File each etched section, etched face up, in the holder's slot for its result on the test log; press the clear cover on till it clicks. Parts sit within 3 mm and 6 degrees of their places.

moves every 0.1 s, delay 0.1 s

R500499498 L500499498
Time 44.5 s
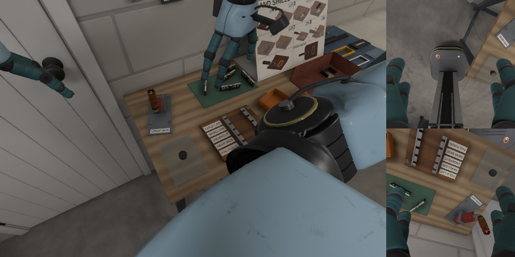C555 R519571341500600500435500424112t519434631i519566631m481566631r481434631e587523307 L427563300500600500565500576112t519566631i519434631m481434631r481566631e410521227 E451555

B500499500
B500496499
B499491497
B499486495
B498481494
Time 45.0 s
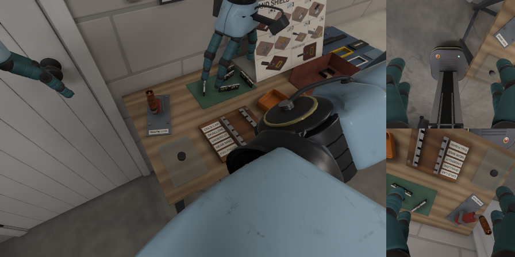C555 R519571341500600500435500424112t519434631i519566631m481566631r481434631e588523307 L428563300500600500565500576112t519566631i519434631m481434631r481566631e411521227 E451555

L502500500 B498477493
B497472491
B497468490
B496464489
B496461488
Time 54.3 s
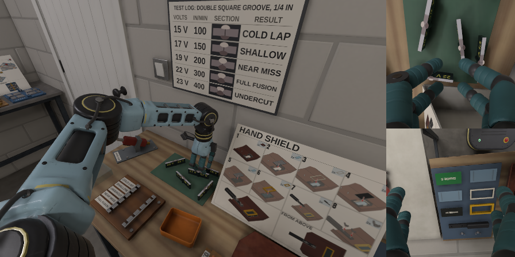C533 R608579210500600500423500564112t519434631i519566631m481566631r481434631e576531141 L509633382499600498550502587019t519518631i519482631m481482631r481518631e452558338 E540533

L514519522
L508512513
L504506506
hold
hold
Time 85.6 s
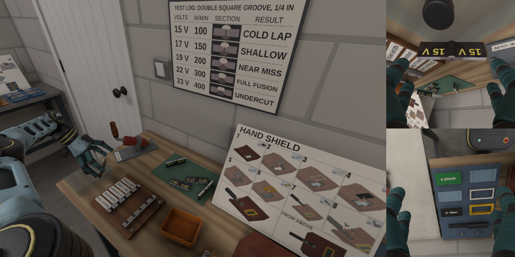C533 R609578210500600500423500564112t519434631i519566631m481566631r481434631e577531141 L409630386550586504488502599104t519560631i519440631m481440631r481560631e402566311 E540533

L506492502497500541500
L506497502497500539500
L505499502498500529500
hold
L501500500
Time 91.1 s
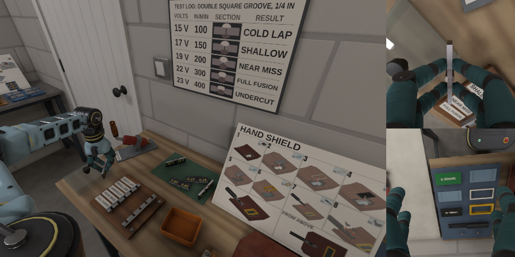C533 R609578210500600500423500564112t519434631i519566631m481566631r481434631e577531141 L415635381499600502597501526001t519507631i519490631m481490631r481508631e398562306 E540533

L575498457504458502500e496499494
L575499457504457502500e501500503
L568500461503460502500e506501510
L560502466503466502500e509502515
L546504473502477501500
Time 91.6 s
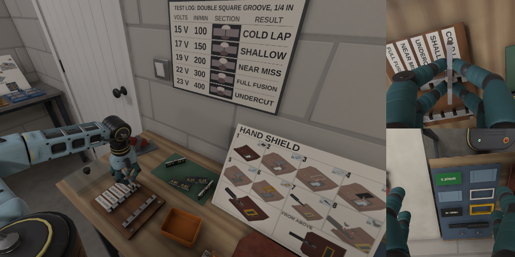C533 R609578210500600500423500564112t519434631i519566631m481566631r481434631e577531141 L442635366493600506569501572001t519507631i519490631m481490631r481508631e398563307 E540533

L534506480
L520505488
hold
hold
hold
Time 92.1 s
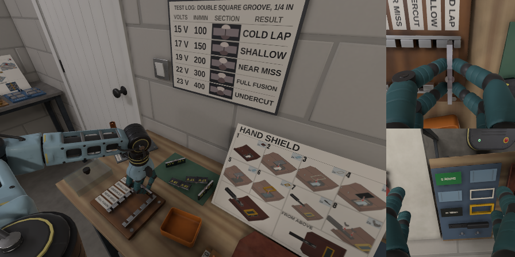C533 R609578210500600500423500564112t519434631i519566631m481566631r481434631e577531141 L453637360491599506557500582001t519507631i519490631m481490631r481508631e400563310 E540533

hold
L500499499
hold
L499500500
L499500501499500500500
L499503502499501501500
L499506502
L500508500
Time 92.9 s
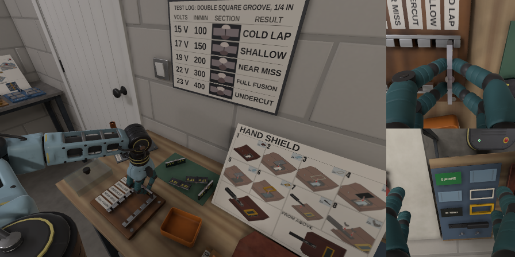C533 R609578210500600500423500564112t519434631i519566631m481566631r481434631e577531141 L453638360491599505558501582001t519507631i519490631m481490631r481508631e401563311 E540533

L502507498
L502506498500500498500
L500505498498500496500
L498506499496500494500
L497506500495500493500
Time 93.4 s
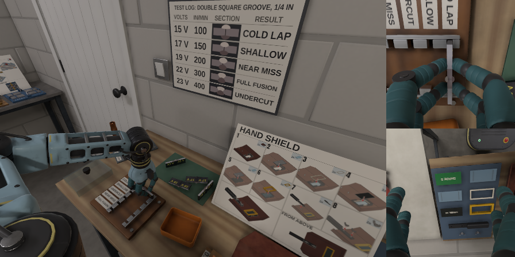C533 R609578210500600500423500564112t519434631i519566631m481566631r481434631e577531141 L454641360493600504558501581001t519507631i519490631m481490631r481508631e401563311 E540533

L498505500496500494500
hold
L499500500499500498500
hold
hold
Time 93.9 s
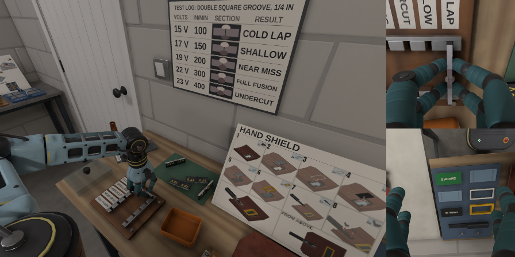C533 R609578210500600500423500564112t519434631i519566631m481566631r481434631e577531141 L453642361499600500558501581001t519507631i519490631m481490631r481508631e401563311 E540533

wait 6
Lt500495498i500509496m500508496r500492496
L499499500t500501500i500501500m500499500r500499500
L499498500t500502500i500498500m500498500r500502500
L500496500t500504500i500496500m500496500r500504500
L502487499499498500500t500509500i500491500m500492500r500509500
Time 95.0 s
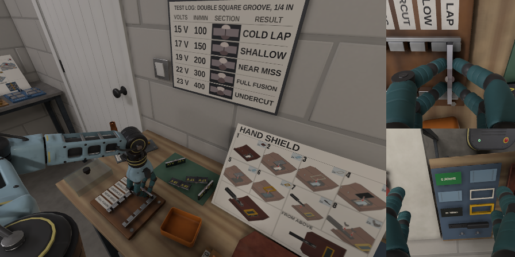C533 R609578210500600500423500564112t519434631i519566631m481566631r481434631e577531141 L453642361499600500558501581006t519510631i519488631m481488631r481510631e401563311 E540533

L508478499498494500500
L521478500496482501500i500496500m500496500r500506500
L535483502494471502500
L546492504491461502500i500501500
L552498504490457502500
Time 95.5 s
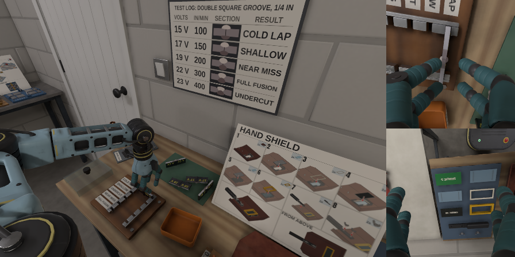C533 R609578210500600500423500564112t519434631i519566631m481566631r481434631e577531141 L462635362499600494536506593020t519518631i519481631m481482631r481518631e406564317 E540533

L554501504490455500500
L554502503490454499500e535502530
L553502503490454497500
L553502503491454496500
L553503503491454495500
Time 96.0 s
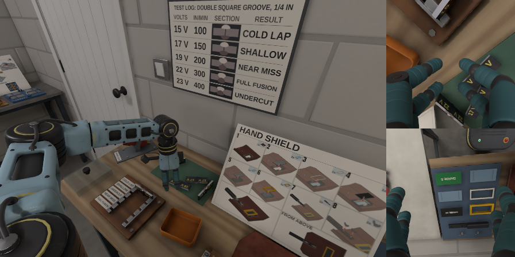C533 R609578210500600500423500564112t519434631i519566631m481566631r481434631e577531141 L483636363508598481476521595020t519518631i519482631m481482631r481518631e419565328 E540533

L552504503492455494500
L549505502493457493500
L545506502494461493500
L539506501496470494500
L531506501498480496500
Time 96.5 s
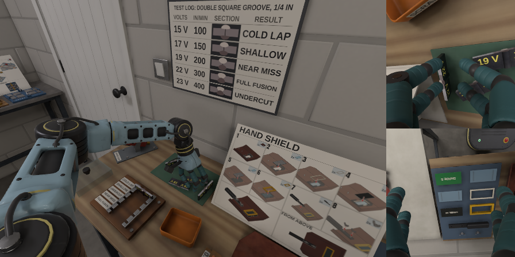C533 R608578210500600500423500564112t519434631i519566631m481566631r481434631e576531141 L503639364526595481431532565020t519518631i519482631m481482631r481518631e427567332 E540533

L520504500499490497500
L510502500
hold
hold
hold
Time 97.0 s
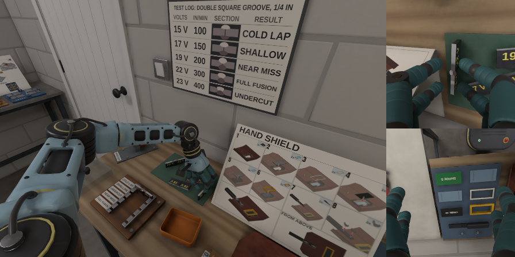C533 R608578210500600500423500564112t519434631i519566631m481566631r481434631e576531141 L508640364530594483427534559020t519518631i519482631m481482631r481518631e430568333 E540533

L499507500501501500500t500495500i500505500m500505500r500495500
L499514500
L499517500t500495500i500505500m500505500r500495500
L498515500t500495500i500505500m500505500r500495500
L498509500t500495500i500505500m500505500r500495500
L497505500t500495500i500506500m500505500r500495500
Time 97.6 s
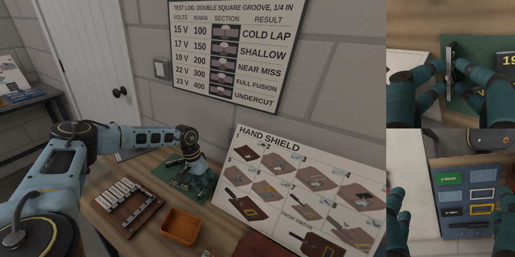C533 R608578210500600500423500564112t519434631i519566631m481566631r481434631e576531141 L508645365530594483427534559007t519511631i519488631m481488631r481512631e431570333 E540533

L497502500i500503500m500506500r500495500
L497501501t500498499i500504498m500503498r500497499
Lt500495497i500510495m500510495r500492496
Lt500491495i500516492m500515492r500486493
Lt500490495i500517492m500517492r500484492
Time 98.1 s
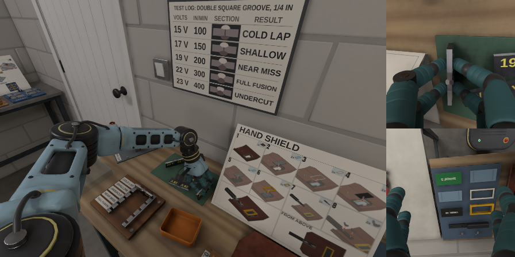C533 R608578210500600500423500564112t519434631i519566631m481566631r481434631e576531141 L507645365530594483427534559002t519509631i519490631m481491631r481509631e431570333 E540533

hold
L499499499
L499498499
L499491499m500515493
L498481499500502500500
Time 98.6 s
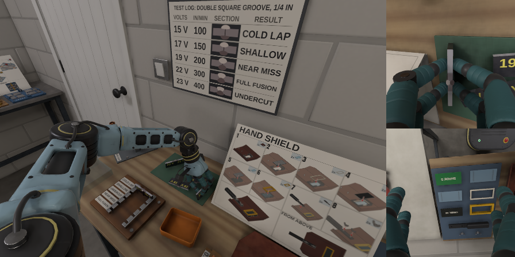C533 R608578210500600500423500564112t519434631i519566631m481566631r481434631e576531141 L507645365530594483427534560001t519508630i519491631m481491631r481508631e430570333 E540533

L492467497501509502500
L482458493502519504500
L464460486504530506500
L448471480505538507500
L435484475507543508500
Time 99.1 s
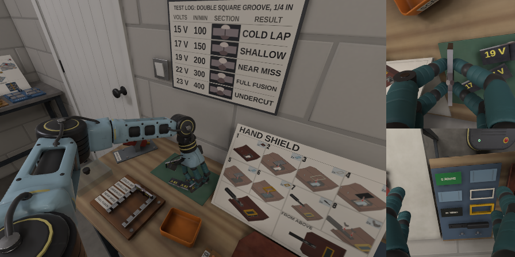C533 R608578210500600500423500564112t519434631i519566631m481566631r481434631e576531141 L498632362520596480443528578001t519508630i519491631m481491631r481508631e424566331 E540533

L429492473508545508500
L427497472509546507500
L426498471509547506500
L426499471509547505500
Re500500499 L426499470510547504500e451497443
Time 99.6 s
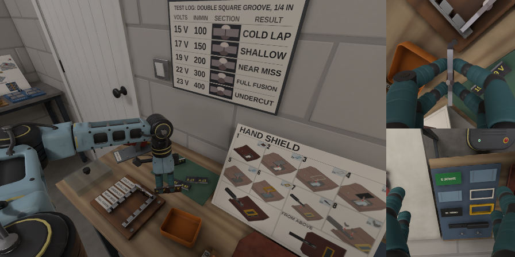C533 R609578210500600500423500564112t519434631i519566631m481566631r481434631e577531141 L470630352501599487498513599001t519508630i519491631m481491631r481508631e406564317 E540533

L426500470510546503500
L429502471510544501500
L436506473508538500500
L445511477506530500500
L460514484504518500500e487496455
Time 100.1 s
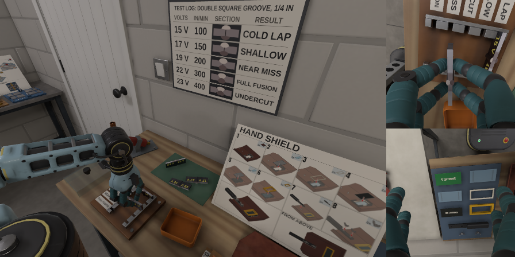C533 R609579210500600500423500564112t519434631i519566631m481566631r481434631e577532141 L443632342496600501551501586001t519508630i519491631m481491631r481508631e391562290 E540533

L474516490502509500500
L486512495
hold
L498502499
hold
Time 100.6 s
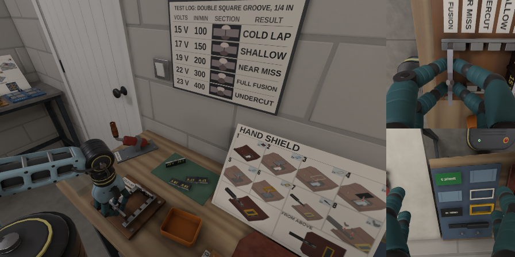C533 R609578210500600500423500564112t519434631i519566631m481566631r481434631e577532141 L436637339497600503558499582001t519508630i519491631m481491631r481508631e389561283 E540533

hold
L501502499498500502500
L502505500496500504500
L502509500496500504500
L502510500
L502509499
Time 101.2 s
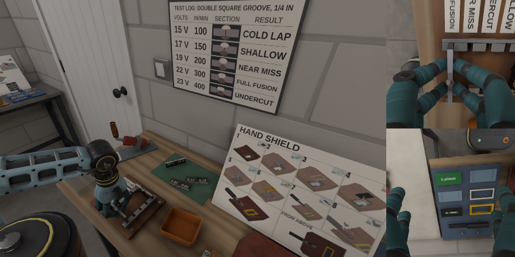C533 R609578210500600500423500564112t519434631i519566631m481566631r481434631e577532141 L437639339493600499558505582001t519508630i519491631m481491631r481508631e390561287 E540533

L503507498499500500500
L502506498498500497500
L500506499497500495500
L498506500495500493500
L498506501495500493500
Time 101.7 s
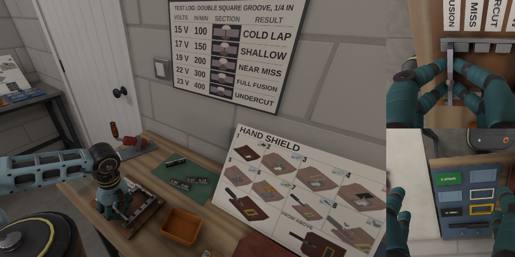C533 R609578210500600500423500564112t519434631i519566631m481566631r481434631e577532141 L437642339497600496558505581001t519508630i519491631m481491631r481508631e390561288 E540533

hold
L499501500498500497500
hold
hold
L500500500
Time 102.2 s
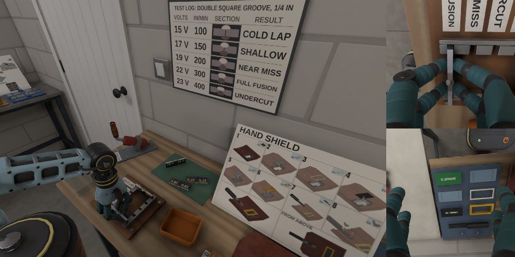C533 R609578210500600500423500564112t519434631i519566631m481566631r481434631e577532141 L437643339501600493558505581001t519508630i519491631m481491631r481508631e390561288 E540533

hold
Lt500495498i500508496m500508496r500492496
Lt500501500i500501500m500500501r500501500
L500499499t500502500i500498500m500498500r500502500
L500498499t500504500i500496500m500496500r500504500
L500494499t500510500i500490500m500490500r500511500
L500486500t500516500i500485500m500485500r500515500
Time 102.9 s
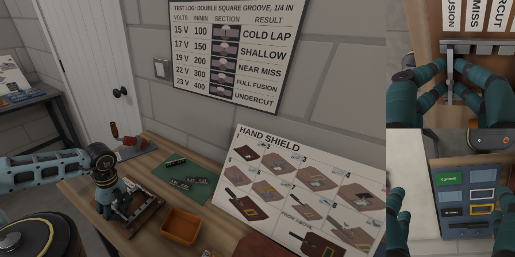C533 R609578210500600500423500564112t519434631i519566631m481566631r481434631e577532141 L437643339501600493558505581008t519512631i519488631m481488631r481512631e390561288 E540533

L504478502501499500500t500512500i500488500m500488500e499502496
L511473505504496501500r500507500e499503497
L516475508505494501500
L519482509506493502500
L516489508504494501500
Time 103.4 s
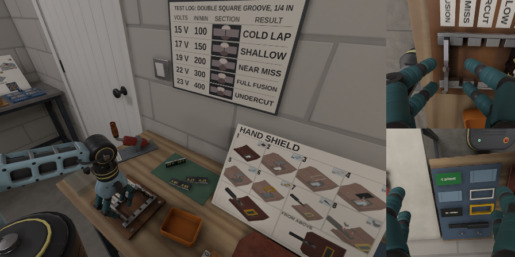C533 R609578210500600500423500564112t519434631i519566631m481566631r481434631e577532141 L440634341501600497555502584034t519525631i519475631m481475631r481525631e390562288 E540533

hold
hold
L501499500501500500500
hold
hold
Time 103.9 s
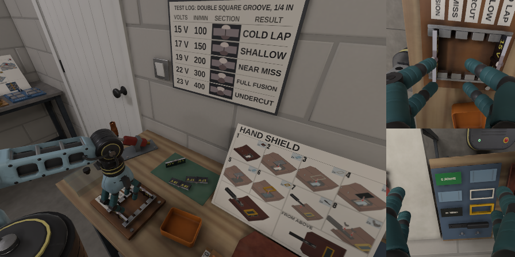C533 R609578210500600500423500564112t519434631i519566631m481566631r481434631e577532141 L443632343500600500551500586035t519525631i519474631m481474631r481525631e391562290 E540533

hold
L500500500t500506502i500494501m500494501r500506501
Lt500519504i500481503m500481503r500519503
Lt500529503i500468502m500468502r500532502
Lt500533499i500466499m500466499r500535499
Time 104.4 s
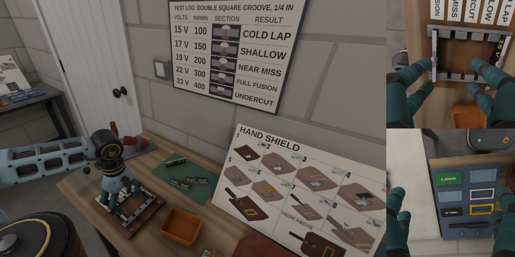C533 R609578210500600500423500564112t519434631i519566631m481566631r481434631e577532141 L443632343500600500552500586068t519543635i519459634m481459634r481541634e391562290 E540533

Lt500523497i500475497m500475497r500525497
Lt500512497
Lt500504498
Li500498499m500498499
L501500500t500495499i500505499m500505499r500495499
L507500503500498500500t500488500i500512500m500512500r500489500
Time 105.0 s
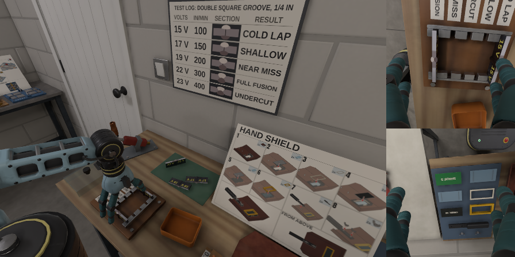C533 R609578210500600500423500564112t519434631i519566631m481566631r481434631e577532141 L443632343500600500552500586112t519566631i519434631m481434631r481565631e391562290 E540533

L514500507500497500500t500488500r500489500
L523500513500495500500t500488500i500511500m500511500r500489500
L530501517500494500500t500489499i500511499m500511499r500489499
L536501519500493500500t500488494i500511498m500511498r500490498
L538501520500492500500t500487487i500511491m500511491r500489491
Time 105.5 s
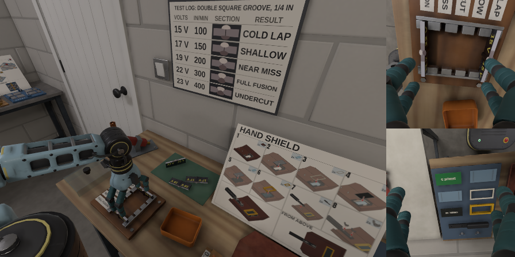C533 R609578210500600500423500564112t519434631i519566631m481566631r481434631e577532141 L450633347500600500547500588079t519547631i519451631m481451631r481549631e395563300 E540533

L539501520501492500500t500484483i500515485m500515485r500486485
L539501520501492500500t500487486i500516483m500515483r500484483
L539501520501492499500t500491491i500513487m500513487r500487487
L538500521500493499500t500497496i500505493m500505493r500494493
L538500521500492499500t500499498i500503496m500503496r500497496
